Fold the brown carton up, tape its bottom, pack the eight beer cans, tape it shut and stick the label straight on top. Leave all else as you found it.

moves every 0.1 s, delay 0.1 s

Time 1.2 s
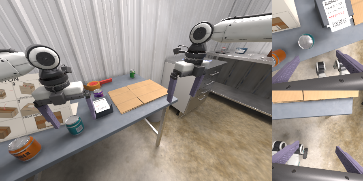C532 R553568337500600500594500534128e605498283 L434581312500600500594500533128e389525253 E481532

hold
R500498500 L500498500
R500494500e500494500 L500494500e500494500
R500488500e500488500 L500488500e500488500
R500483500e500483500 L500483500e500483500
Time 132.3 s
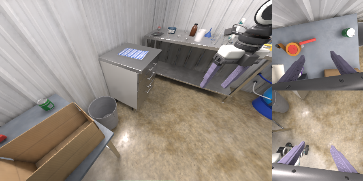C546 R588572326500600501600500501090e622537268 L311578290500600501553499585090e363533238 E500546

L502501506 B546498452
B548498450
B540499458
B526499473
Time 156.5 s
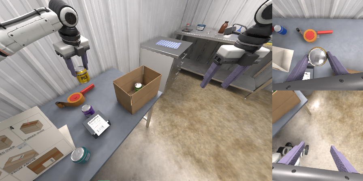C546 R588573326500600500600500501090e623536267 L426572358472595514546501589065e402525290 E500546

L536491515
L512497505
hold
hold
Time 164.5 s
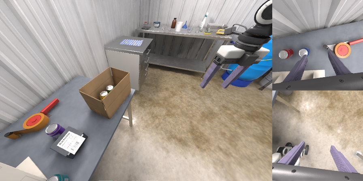C546 R588573326500600500600500501090e623536267 L306589274486599507539499592072e361535211 E500546

L471539482499499500500
L485557492
L494566497
L499552499
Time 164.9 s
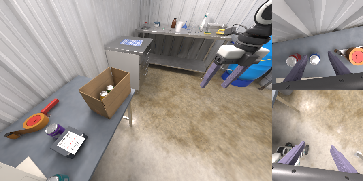C546 R588573326500600500600500501090e623536267 L295608266486599506538500593072e361536214 E500546

L501524500500500501500
L501505501
hold
hold
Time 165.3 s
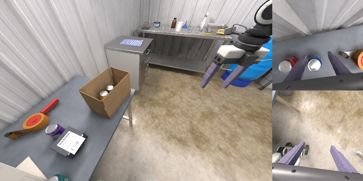C546 R588573326500600500600500501090e623536267 L295618266485599506538500593072e361536215 E500546

hold
B500500501
B500500511
B500500529
L499500498 B500500545
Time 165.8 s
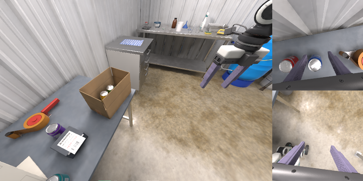C546 R588573326500600500600500501090e622536269 L295617266485599506538500593072e361536213 E500546

R498500501 B500500551
L499500499 B500500547
R500500500 L500500500 B500500534
L501500501 B500500516
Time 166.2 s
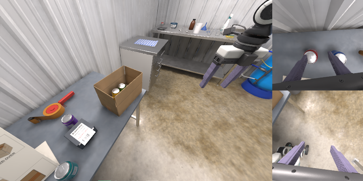C546 R587573326500600500600500501090e622536268 L295618266486599506538500593072e361536213 E500546

R502500499 L501500502
hold
hold
L500500500
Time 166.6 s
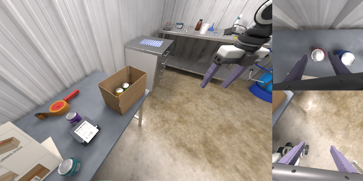C546 R588573326500600500600500501090e623536267 L295618266486599506538500593072e361536215 E500546

hold
hold
hold
L503515498498500496518
L505528496497500493500
